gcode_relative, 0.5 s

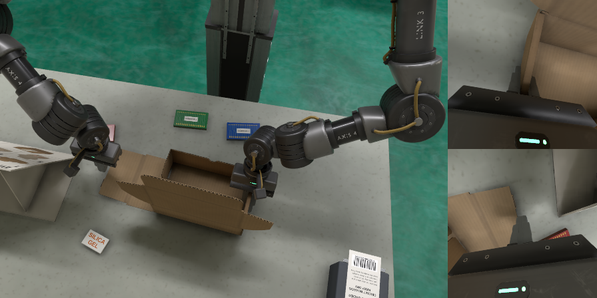R 428 -272 40, 8 -10 -99, -3 -100 9, 0. L 441 133 24, 45 -2 -89, -3 -100 0, 9. Base. Camera 721 104 943, -42 -7 -90, -22 98 3

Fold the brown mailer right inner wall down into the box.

T1 G91 G1 X-1.2 Y3.7 Z-23.4 A4.2 B-0.1 C-0.2 S0.0
T2 G91 G1 X0.0 Y0.0 Z0.0 A0.0 B0.0 C0.0 S4.4
